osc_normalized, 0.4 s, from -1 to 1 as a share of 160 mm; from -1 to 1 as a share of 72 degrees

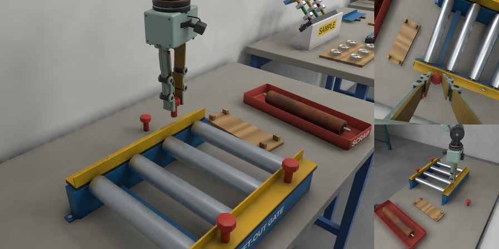R 845 400 180, 1 -1 -100, -22 98 -1, 33. Base. Camera 224 1004 611, 59 -62 -51, -73 -69 -1

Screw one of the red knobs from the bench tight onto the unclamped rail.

[-0.002, 0.004, -0.042, -0.001, 0.001, 0.015, 1.00, 0.000, 0.000, 0.000]
